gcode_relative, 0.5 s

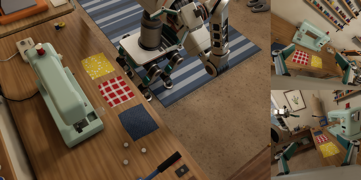R 466 -46 268, 17 98 -12, 98 -18 -9, 144. L 375 465 389, 89 -27 -36, -11 -90 41, 143. Camera 838 980 1014, -31 -45 -84, -84 55 2

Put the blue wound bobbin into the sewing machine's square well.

T2 G91 G1 X45.7 Y31.8 Z-54.7 A2.8 B3.7 C5.2 S48.8
